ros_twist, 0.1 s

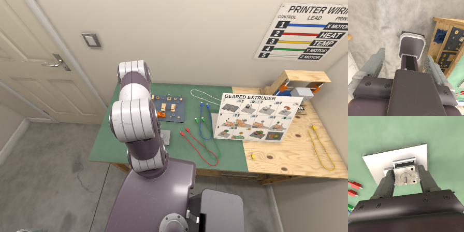R 139 -401 901, -1 0 -100, 99 12 -1, 56. L 387 145 1072, 0 0 -100, 0 -100 0, 94. Base. Head -79 58. Camera -46 -69 1696, 10 -52 -85, -98 -18 0

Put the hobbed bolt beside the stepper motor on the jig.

right_twist: {linear: {x: 0.003, y: 0.004, z: 0.080}, angular: {x: 0.00, y: 0.00, z: 0.00}}
right_gripper: {position: 0.056}
left_twist: {linear: {x: 0.000, y: 0.000, z: 0.000}, angular: {x: 0.00, y: 0.00, z: 0.00}}
left_gripper: {position: 0.094}
cmd_vel: {linear: {x: 0.000, y: 0.000}, angular: {z: 0.00}}
head: {pan: 0.00, tilt: 0.00}
